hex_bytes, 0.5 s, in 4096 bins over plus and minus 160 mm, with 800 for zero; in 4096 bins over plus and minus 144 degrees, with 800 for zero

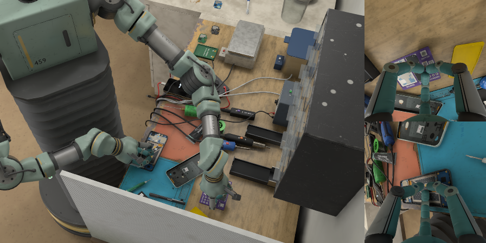R -107 1237 723, 64 73 24, -68 68 -25, 8, tips 0 -12 146, 10 6 147, -10 6 146. L 130 1237 553, 11 99 -7, -21 -5 -98, 6, tips 0 10 133, 10 -6 133, -10 -5 132. Base. Camera 1259, 1 82 58, 100 -1 0

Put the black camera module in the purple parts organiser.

800800800800800800C9A8008008007F180D7F98008008007F97F7855800800800FFF800800800800800800800800800800800800
